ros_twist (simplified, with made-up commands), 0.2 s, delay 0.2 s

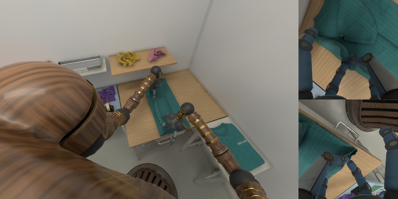R 467 134 859, -25 25 -94, -67 66 35, 0, tips 0 -10 174, 116 0 177, 0 8 173, -115 0 177. L 732 452 900, 18 21 -96, 68 -73 -3, 0, tips 0 11 177, 115 0 178, -1 -8 175, -115 0 177. Base. Head 35 52. Camera 99 45 1698, 50 35 -79, 57 -82 0

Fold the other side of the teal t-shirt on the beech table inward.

right_twist: {linear: {x: 0.037, y: -0.026, z: -0.028}, angular: {x: 0.10, y: 0.09, z: -0.08}}
right_gripper: {position: 0.000}
right_thumb: {thumb_x: 0.000, thumb_y: 0.000, thumb_z: 0.000}
right_index: {index_x: 0.000, index_y: 0.000, index_z: 0.000}
right_middle: {middle_x: 0.000, middle_y: 0.000, middle_z: 0.000}
right_ring: {ring_x: 0.000, ring_y: 0.000, ring_z: 0.000}
left_twist: {linear: {x: 0.065, y: -0.043, z: -0.046}, angular: {x: -0.01, y: 0.04, z: -0.22}}
left_gripper: {position: 0.000}
left_thumb: {thumb_x: 0.000, thumb_y: 0.000, thumb_z: 0.000}
left_index: {index_x: -0.005, index_y: 0.000, index_z: -0.005}
left_middle: {middle_x: 0.000, middle_y: 0.000, middle_z: 0.000}
left_ring: {ring_x: 0.000, ring_y: 0.000, ring_z: 0.000}
cmd_vel: {linear: {x: 0.000, y: 0.000}, angular: {z: 0.00}}
head: {pan: 0.00, tilt: 0.00}
